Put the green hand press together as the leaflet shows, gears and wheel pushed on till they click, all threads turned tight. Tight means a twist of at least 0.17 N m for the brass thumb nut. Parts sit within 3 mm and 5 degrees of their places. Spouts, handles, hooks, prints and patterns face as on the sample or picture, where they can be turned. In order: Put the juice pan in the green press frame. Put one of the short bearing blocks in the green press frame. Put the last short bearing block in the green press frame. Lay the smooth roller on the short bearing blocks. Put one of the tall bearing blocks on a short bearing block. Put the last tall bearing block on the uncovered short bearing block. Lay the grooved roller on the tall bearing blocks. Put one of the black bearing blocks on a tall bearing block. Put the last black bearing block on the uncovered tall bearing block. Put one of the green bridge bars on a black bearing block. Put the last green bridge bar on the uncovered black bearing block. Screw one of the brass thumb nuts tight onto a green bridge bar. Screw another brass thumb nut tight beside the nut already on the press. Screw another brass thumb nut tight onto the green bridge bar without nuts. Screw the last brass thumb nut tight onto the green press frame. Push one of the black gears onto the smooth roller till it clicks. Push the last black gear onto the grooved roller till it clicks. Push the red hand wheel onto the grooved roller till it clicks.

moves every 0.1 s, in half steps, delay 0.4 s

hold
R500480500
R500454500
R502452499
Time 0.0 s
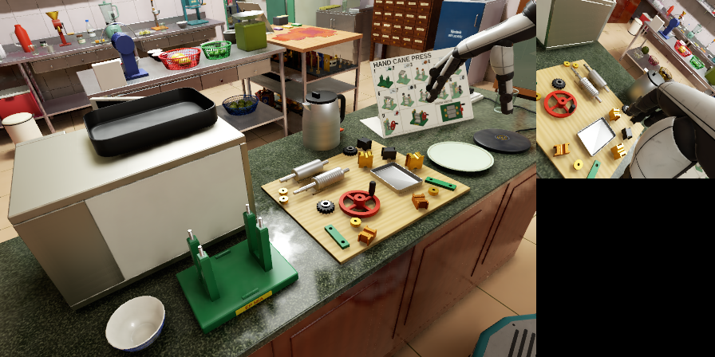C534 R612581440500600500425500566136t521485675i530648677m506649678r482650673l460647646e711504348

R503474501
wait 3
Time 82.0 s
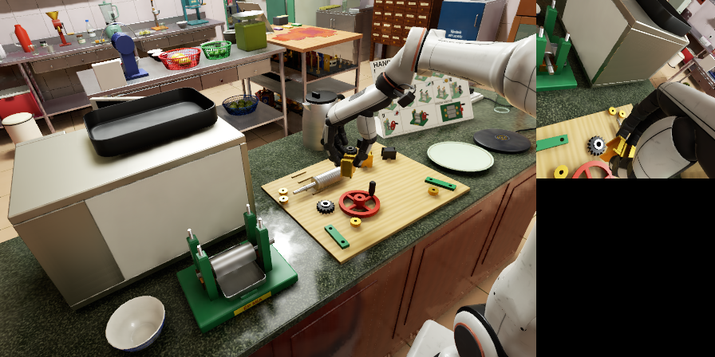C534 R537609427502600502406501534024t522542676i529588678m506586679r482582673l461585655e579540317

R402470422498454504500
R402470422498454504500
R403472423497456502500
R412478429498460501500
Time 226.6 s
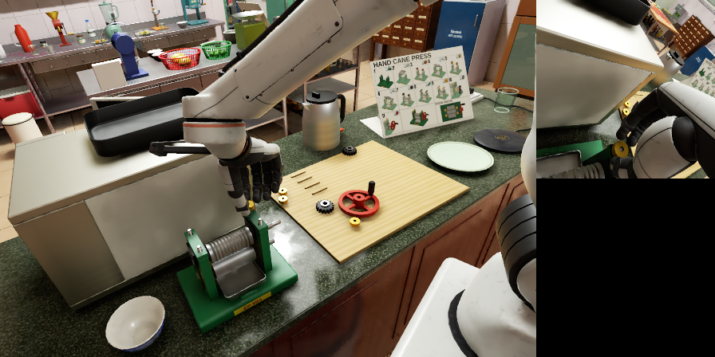C534 R477609392502600500511500599027t521542677i530590678m506591678r482591673l461594655e560492326

Ri500495500m500495500r500495500l500494500
R503498501m500495500r500495500l500494500
Ri500495500m500495500r500495500l500494500
R503498501t500499501i499500500m500495500r500495500l500494500
Rm500495500r500495500l500494500
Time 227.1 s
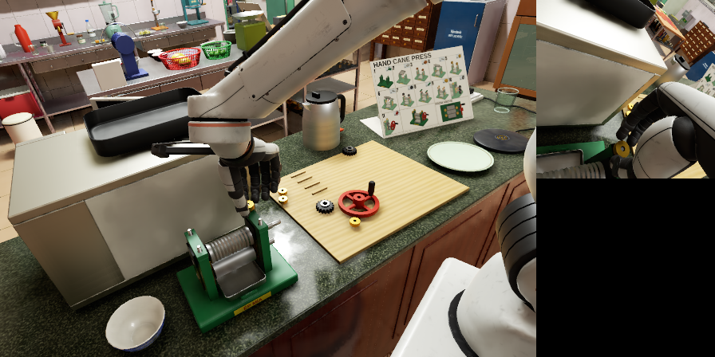C534 R477609392502600500510500600026t522542676i530590678m506590678r482591673l461593655e560492326

Rt500502500i500497499m500499499r500495500
Rt501514496i500490497m500497498
Rt502527491i499484495m500493496
Rt503530490i499482494m500492497
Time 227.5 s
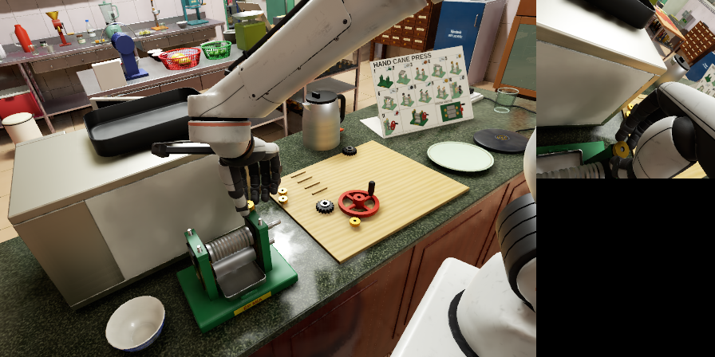C534 R477609392502600500510500600023t521541676i530586679m506584678r482584673l461585656e560492326

Rt502524492i499484495m500493497
Rt503525492i499483494m501492497r500499500
hold
hold
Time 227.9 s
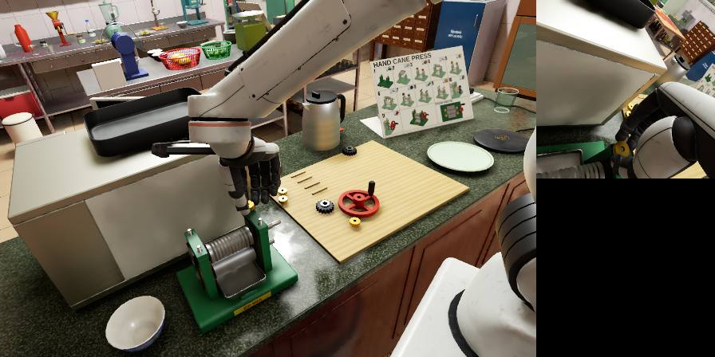C534 R477609392502600500510500600018t521545676i530585678m505583677r482579673l461581655e560492326

R501498502500514500500
R501498502500530500500
R501498502500536500500t503528490i499481493m500491496
R501498502500538500500t504532489i499479493m500490496
R501498502500538500500t504535486i499477491m501489495
R503498501500538500500t505536486
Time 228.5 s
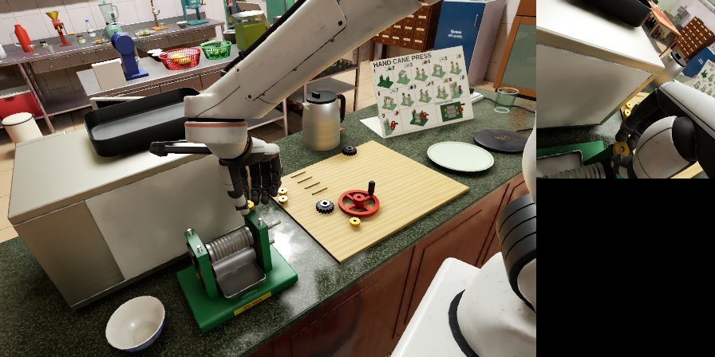C534 R477609392502600500517499599018t521545676i530585678m506583678r482578673l461581655e559492326

R503498501500536500500
R501498502500538500500m500489495
R501498502500538500500
R501498502500536500500
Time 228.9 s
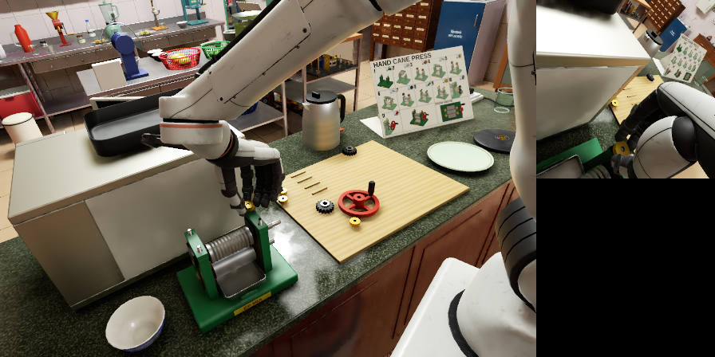C534 R477609392502600500544499590017t521545676i531584678m506582678r482578673l461581655e552494328

R502498503500536500500
R504498502500536500500
R504498502500536500500
R504498502500538500500
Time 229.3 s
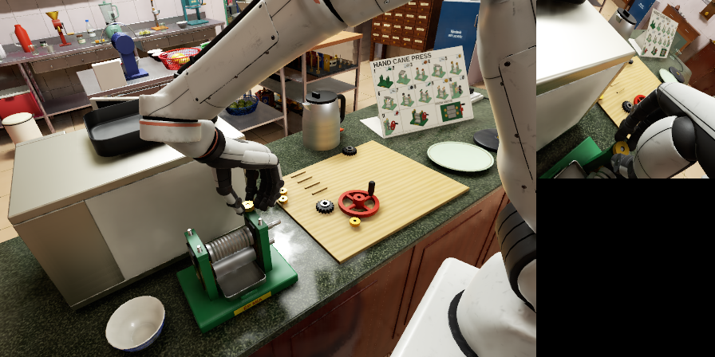C534 R477609392502600500567499574017t521545676i531584678m505582678r482578673l461581655e545498331

R504498502500538500500
R504498502500538500500
R504498502500538500500
R504498502500534500500
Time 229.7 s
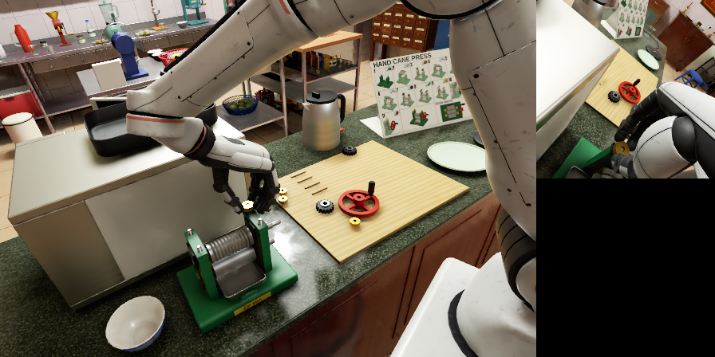C534 R477609392502600500585498553017t521545676i531584678m505582678r482578673l461581655e538501335

R504498502500522500500
hold
Rt507535486i497477491
hold
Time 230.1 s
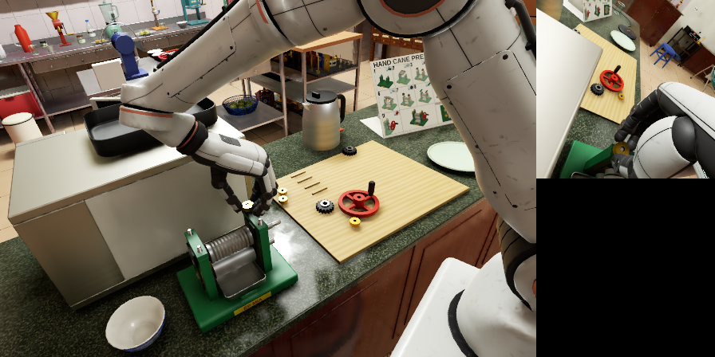C534 R477609392502600500596498528017t521545676i531584678m505582678r482578673l461581655e533505339

Rt505527491i498482493m501492496
R504498502500496500500t501509498i500494498m500497499
R504498502500492500500t499500500i501500500m500501500r500501500l500501500
R503498501500490500500t499499500i501501500m500501500r500502500l500502500
